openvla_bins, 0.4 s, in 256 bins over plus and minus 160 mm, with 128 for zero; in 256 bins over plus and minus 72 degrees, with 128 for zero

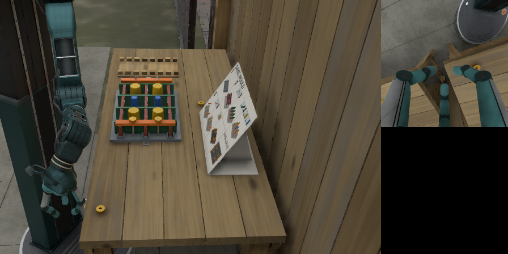R -368 238 1226, -4 81 58, 72 -38 59, 41, tips 0 -29 152, 25 14 152, -25 14 152. Base. Camera 1054, 5 -81 -58

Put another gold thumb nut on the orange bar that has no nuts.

133 128 134 128 128 128 72 128 127 128 128 128 128 127 128 128 129 128 128
